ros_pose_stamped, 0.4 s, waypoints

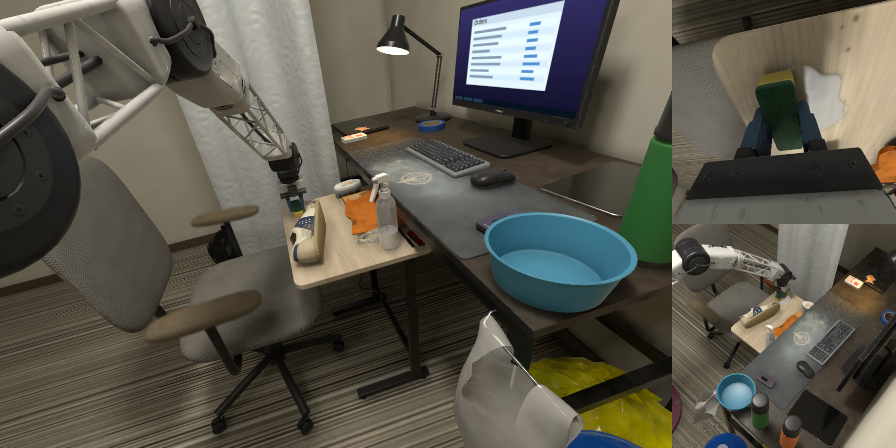R 331 1095 28, 0 0 -100, 100 2 0, 34. Camera 318 62 501, 12 86 -49, 96 -23 -16
pose: {position: {x: 0.3312, y: 1.0949, z: 0.0282}, orientation: {x: -0.701, y: -0.713, z: 0.000, w: 0.001}}
gripper: {position: 0.0335}

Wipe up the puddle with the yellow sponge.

pose: {position: {x: 0.3545, y: 1.0943, z: 0.0261}, orientation: {x: -0.702, y: -0.712, z: 0.001, w: -0.001}}
gripper: {position: 0.0299}
